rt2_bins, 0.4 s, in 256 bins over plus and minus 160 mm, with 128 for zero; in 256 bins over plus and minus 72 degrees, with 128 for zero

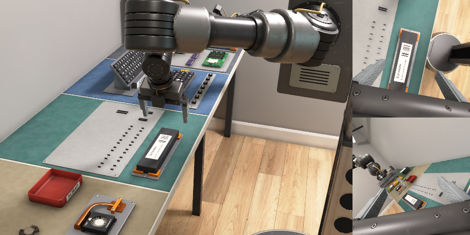R 440 -122 256, 52 85 -7, 77 -51 -39, 110. L 430 211 139, 2 -35 -94, -100 -6 0, 110. Camera 25 1271 745, 29 -83 -48, -94 -34 2

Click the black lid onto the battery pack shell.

0 128 128 128 128 128 128 0 127 128 130 128 128 128 0
